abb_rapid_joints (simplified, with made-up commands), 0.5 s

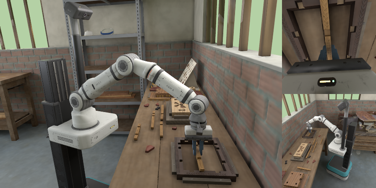R joints 1 53 68 0 58 67, 738 -13 36, 0 0 -100, -93 -37 0, 15. Torso joints 438. Base. Camera 934 -837 554, -48 83 -28, 87 48 -5
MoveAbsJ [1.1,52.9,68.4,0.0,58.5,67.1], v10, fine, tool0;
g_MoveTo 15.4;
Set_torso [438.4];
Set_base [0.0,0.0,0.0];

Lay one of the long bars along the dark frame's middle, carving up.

MoveAbsJ [1.1,54.0,67.7,0.1,58.2,67.1], v20, fine, tool0;
g_MoveTo 0.0;
Set_base [0.1,0.0,0.0];
